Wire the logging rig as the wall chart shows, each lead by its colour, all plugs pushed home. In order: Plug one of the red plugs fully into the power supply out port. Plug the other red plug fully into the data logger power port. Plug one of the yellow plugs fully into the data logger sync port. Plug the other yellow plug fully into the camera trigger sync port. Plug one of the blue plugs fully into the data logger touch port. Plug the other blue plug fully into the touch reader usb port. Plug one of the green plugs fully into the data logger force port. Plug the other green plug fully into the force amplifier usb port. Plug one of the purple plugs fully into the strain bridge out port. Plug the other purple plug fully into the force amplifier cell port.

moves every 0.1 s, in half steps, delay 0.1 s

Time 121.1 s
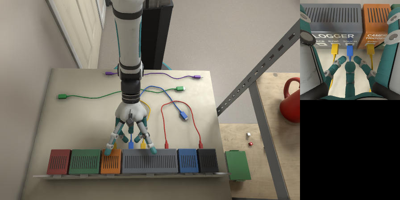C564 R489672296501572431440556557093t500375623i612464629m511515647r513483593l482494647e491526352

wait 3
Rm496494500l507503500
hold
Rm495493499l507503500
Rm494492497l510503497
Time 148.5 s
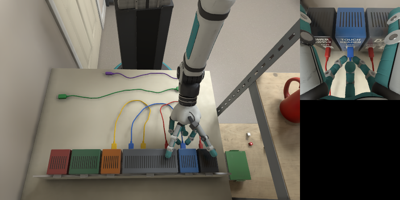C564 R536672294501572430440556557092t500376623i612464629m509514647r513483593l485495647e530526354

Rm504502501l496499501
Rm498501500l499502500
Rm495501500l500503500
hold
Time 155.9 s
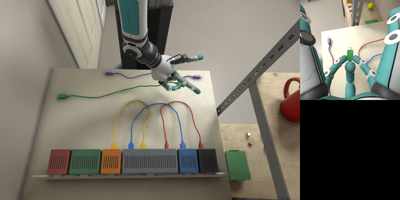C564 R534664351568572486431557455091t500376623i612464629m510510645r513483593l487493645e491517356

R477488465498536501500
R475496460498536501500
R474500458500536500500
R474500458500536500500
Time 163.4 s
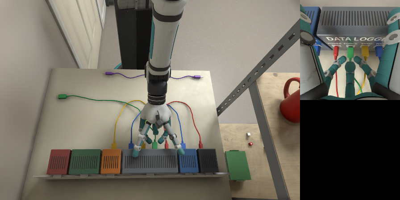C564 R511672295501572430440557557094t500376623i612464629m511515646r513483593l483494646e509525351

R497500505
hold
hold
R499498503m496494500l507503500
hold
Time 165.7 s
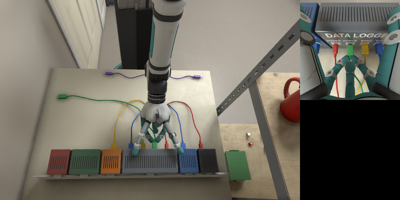C564 R510672296501572431440556558088t500376623i612464629m505509647r513483593l490498647e509526351

R499494475m493486491l516502491
R500492475m496484491l517499491
R502490472m499481490l518496490
R502492472
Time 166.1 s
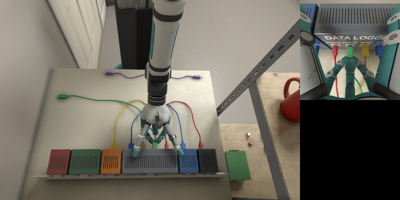C564 R510672295501573432440555558089t500376623i612464629m503511647r513483593l488500647e509526351

R499494475
R498496486m497492496
R500494492m494488493
R500494494
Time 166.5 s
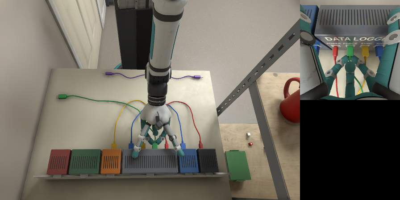C564 R510672294501573432440555558088t500376623i612464629m506509647r513483593l491497646e509526351

Rm494487492
Rm493486491
Rm493486490
Rm503501499l496498500
R499494490m506505501l493498501
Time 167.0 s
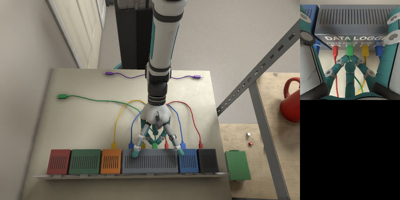C564 R510672294501573431440555558088t500376623i612464629m506508647r513483593l491496646e509526351

Rm506505501l493498501
Rm508504500l493496500
Rm509503500l493496500
Rm509503500l497498500
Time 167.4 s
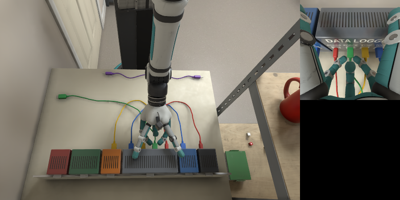C564 R511672293501572431440556557093t500375623i612464629m512514646r513483593l484494646e509526351

Rm501502501l500500501
Rm496502501
Rm491501501l501501500
hold
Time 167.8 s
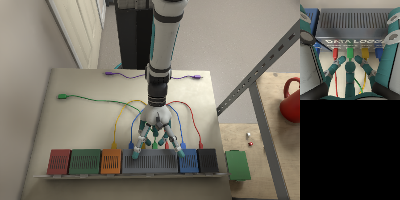C564 R511672293501572431440556557095t500376623i612464629m513516647r513483593l482493647e509526351

Rm498499500l500501500
R499498503m502499499
Rm504498499
R499496503
R499490509m501500500
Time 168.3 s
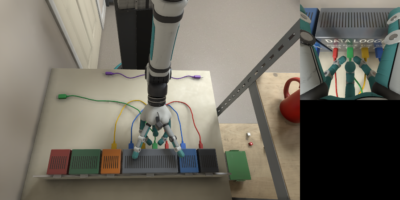C564 R510672293501572431440556557093t500376623i612464629m511514646r513483593l482494647e509526351

R498480515
R491468526500504500500
R482462537500510500500
R468466544500520500500
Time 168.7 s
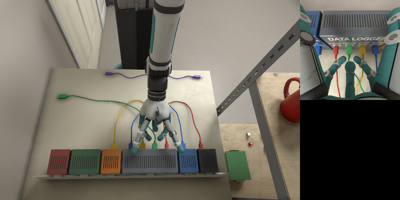C564 R509667297499572431442556559093t500376623i612464629m511514646r513483593l482494647e509522352

R456474545500530500500
R447480546500536500500
R442484548500538500500
R437490547500538500500
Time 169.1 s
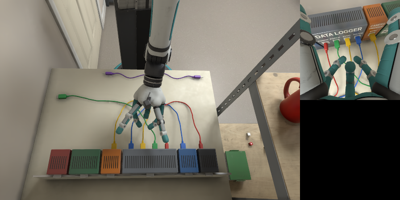C564 R499662307485572432456556570093t500376623i612464629m511514646r513483593l482494647e509515355

R432494544501538502500
R427498542501538502500
R422502539500538500500
R420504538500538500500
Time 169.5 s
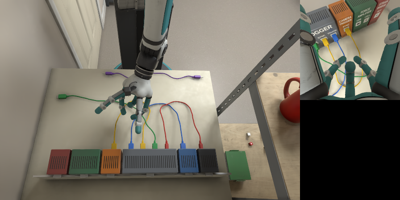C564 R484661316466572440478556580093t500376623i612464629m511514646r513483593l482494647e506514356

R420504540501538502500
R420502540501538502500
R422502539501538502500
R422504539500538500500
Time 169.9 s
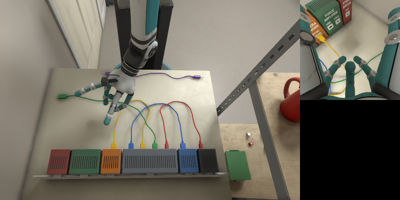C564 R466662325451572451501556583093t500376623i612464629m511514646r513483593l482494647e498514356

R420504540500538500500
R420504540501538502500
R422508539501538502500
R424514539500538500500
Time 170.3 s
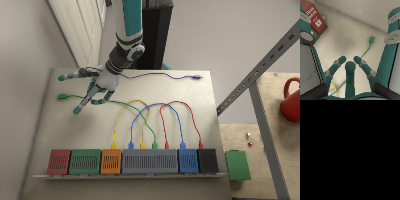C564 R451663333440572465521556580093t500376623i612464629m511514646r513483593l482494647e489516357

R425518536500538500500
R429520533501536502500
R436522531501534502500
R452518526500526500500
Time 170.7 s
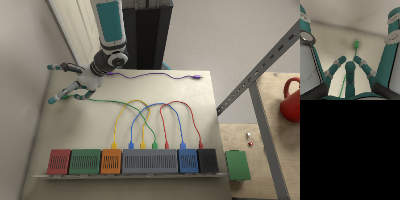C564 R433667341432572485544556570093t500376623i612464629m511514646r513483593l482494647e479520357

R468512518500516500500
R484504509501508502500
hold
hold
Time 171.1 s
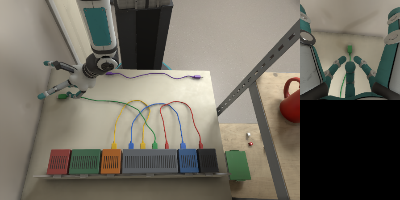C564 R427670345431572493552556565093t500376623i612464629m511514646r513483593l482494647e473523358

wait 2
R501498502
R503498501
hold
R501498502
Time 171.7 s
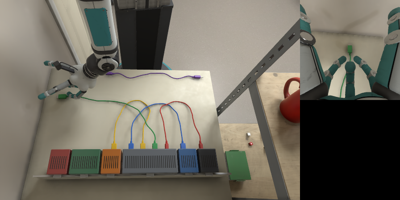C564 R427670345431572493551556565093t500376623i612464629m511514646r513483593l482494647e474523358

hold
hold
Rm501502500l498500500
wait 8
R492508500
R481518500
R470528499
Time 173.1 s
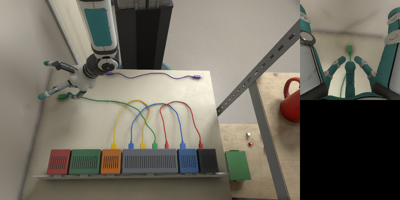C564 R426671344431572493551556565094t500375623i612464629m512516646r513483593l481494647e473524358

R465536496499502498500
R470538499
R481534500
R490526501
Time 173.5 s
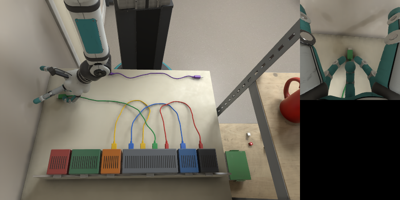C564 R420678344431572494553556564094t500376623i612464629m512516646r513483593l481494647e467531358

R496516501
hold
R501500502
hold
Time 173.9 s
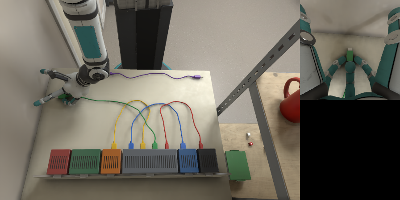C564 R418682344431572493553556564094t500376623i612464629m512516646r513483593l481494647e466536357

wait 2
Rm494492498l509503499
Rm493490495l512504495
Rm492490495l513504494
Rm491489492l515505491
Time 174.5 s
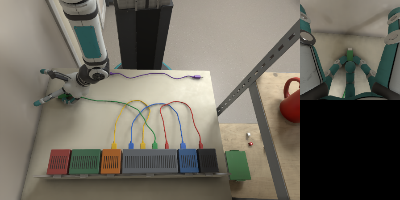C564 R418682344431572493553556564091t500376623i612464629m510512646r513483593l485495647e466536357

Rm490490492l514506491
Rl514507491
hold
Rl513508492
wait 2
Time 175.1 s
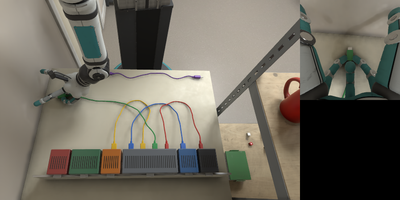C564 R418682344431572493553556564091t500376623i612464629m510510645r513483593l487493645e466536357

R501488502
R501474502
R503458501500498500500
R504448501500492500500
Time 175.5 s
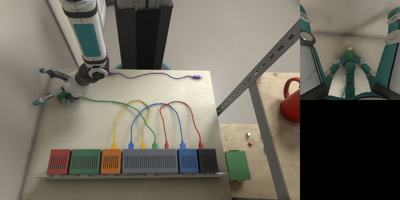C564 R418680343431572493552556564091t500376623i612464629m510510645r513483593l487494646e466533358

R509446495498484501500
R514450491500476500500
R518456490500470500500
R519460488500466500500
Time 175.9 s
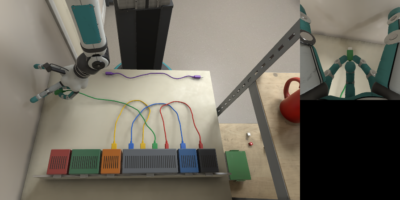C564 R420669342432572485545556570091t500376623i612464629m510510645r513483593l487494646e467523361

R522466485500464500500
R528470481500464500500
R535482477498466501500
R541492470498466501500
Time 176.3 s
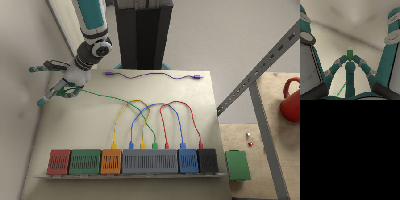C564 R425662338439572469525556579091t500376623i612464629m510510645r513483593l487494646e468515365

R544498467500464500500
R544500467500464500500
R544500467499464498500
R544500465499464498500
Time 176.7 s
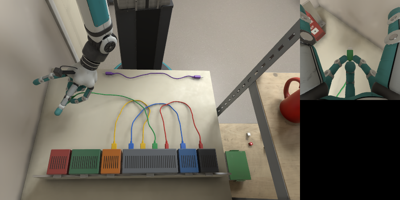C564 R435661330448572454504556583091t500375623i612464629m511510645r513483593l487494646e470514364

R544500465497464499500
R544502465498464501500
R542502466500464500500
R542500466499464498500
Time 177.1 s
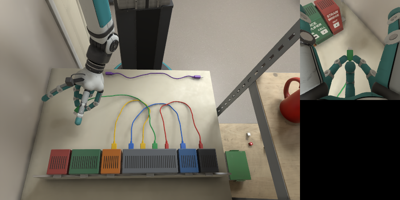C564 R445662322463572442481556581091t500375623i612464629m511510645r513483593l487494646e471515363

R540502466499464498500
R537506465499464498500
R530514461499464498500
R523520459499466498500
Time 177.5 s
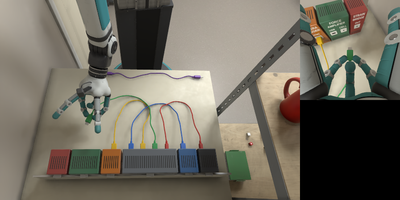C564 R454663313480572434461556573091t500375623i612464629m511510645r513483593l487494646e470516363

R517522461500468500500
R515522462498470501500
R511520461497478499500
R506518465499488498500
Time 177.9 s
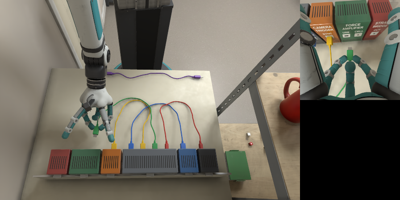C564 R459668304496572431444556561091t500375623i612464629m511510645r513483593l487494646e468522361

R502512474
R502506485500498500500
R502502493
hold
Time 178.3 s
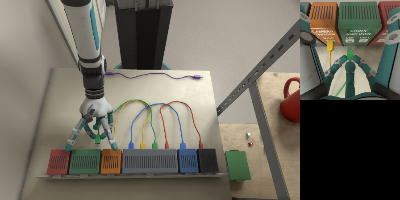C564 R460671298500572431441556558091t500375623i612464629m511510645r513483593l487494646e468526359

hold
hold
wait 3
R500498494501500496500
R498498486500500492500
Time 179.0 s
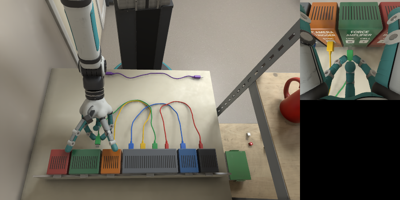C564 R460671297501572431441556558091t500375623i612464629m511510645r513483593l487494646e468526359

R496498482
R499498484
R502496487
R501496489
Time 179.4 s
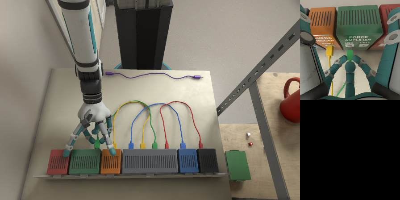C564 R460671294503572431443558558091t500375623i612464629m511510645r513483593l487494646e468527359

R500496492
R500496492
R501496491
R501496491
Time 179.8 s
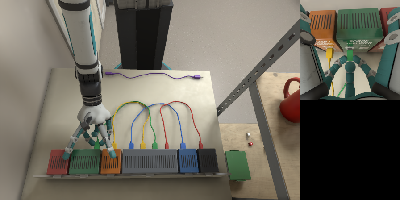C564 R460671292503572431443558558091t500375623i612464629m510511645r513483593l486495646e469527359

R500492492
R500490492
R500500492
R500508494
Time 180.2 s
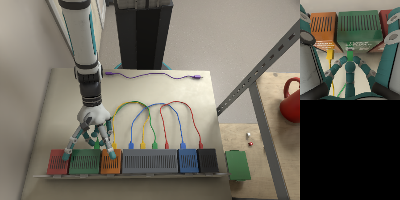C564 R460670291503572431443558558091t500375623i612464629m509512645r513483593l486496646e469526359

R500500494
R500488492
R500494492
R500506492
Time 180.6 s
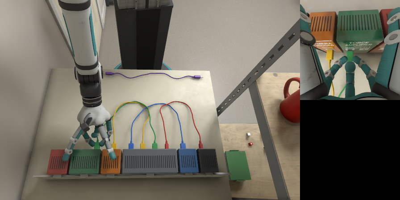C564 R460671291503572431443558558091t500375623i612464629m509512645r513483593l486496646e469527358

hold
R500496492
R500492492
hold
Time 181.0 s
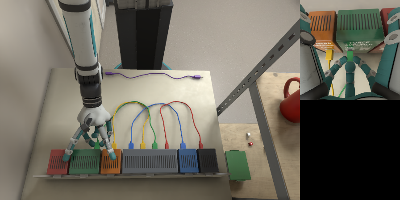C564 R460671291503572431443558558091t500375623i612464629m509512645r513483593l486496646e469528358

hold
hold
R500498500
R500498506
hold
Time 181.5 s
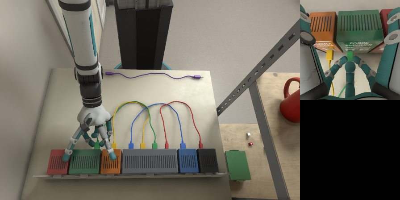C564 R460671291503572431443558558091t500375623i612464629m509512645r513483593l486496646e469527358

hold
Rm503504500l496499500
Rm504506500l493498500
Rm504506500l493498500
